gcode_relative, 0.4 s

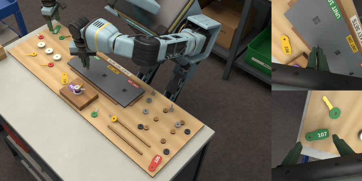R 355 -447 51, 0 0 -100, 84 54 0, 82. L 450 -70 80, 0 1 -100, -67 74 0, 5. Base. Camera 1026 804 1097, -46 -45 -76, -70 72 0

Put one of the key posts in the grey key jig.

T2 G91 G1 X-26.2 Y-45.6 Z-17.8 A0.0 B0.0 C-2.1 S0.0
